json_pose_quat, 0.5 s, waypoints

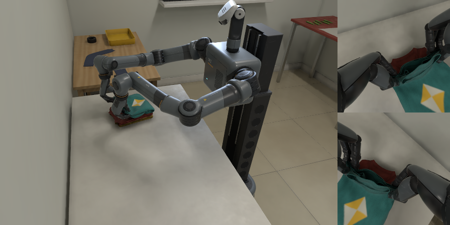R 619 -203 868, -63 9 -77, 77 17 -61, 3, tips 16 32 125, 24 50 125, 6 51 125, -13 47 121. L 590 -70 869, -53 -34 -78, -78 -16 60, 2, tips 15 -31 125, 24 -49 124, 6 -51 125, -13 -47 121. Base. Camera 739 1066 1671, -26 -77 -58, -95 31 2
{"right": {"position": [0.619, -0.203, 0.868], "rotation": [0.284, -0.617, -0.711, 0.184], "gripper": 0.003, "thumb": [0.016, 0.032, 0.125], "index": [0.024, 0.050, 0.125], "middle": [0.006, 0.051, 0.125], "ring": [-0.013, 0.047, 0.121]}, "left": {"position": [0.590, -0.070, 0.869], "rotation": [0.314, 0.752, -0.568, -0.113], "gripper": 0.002, "thumb": [0.015, -0.031, 0.125], "index": [0.024, -0.049, 0.124], "middle": [0.006, -0.051, 0.125], "ring": [-0.013, -0.047, 0.121]}, "base": [0.000, 0.000, 0.000]}

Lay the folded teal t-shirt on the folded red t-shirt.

{"right": {"position": [0.631, -0.200, 0.852], "rotation": [0.297, -0.614, -0.702, 0.205], "gripper": 0.000, "thumb": [0.019, 0.053, 0.118], "index": [0.023, 0.039, 0.120], "middle": [0.006, 0.045, 0.122], "ring": [-0.012, 0.047, 0.121]}, "left": {"position": [0.602, -0.067, 0.852], "rotation": [0.332, 0.748, -0.560, -0.129], "gripper": 0.000, "thumb": [0.019, -0.054, 0.118], "index": [0.023, -0.039, 0.120], "middle": [0.006, -0.046, 0.122], "ring": [-0.012, -0.047, 0.121]}, "base": [0.000, 0.000, 0.001]}
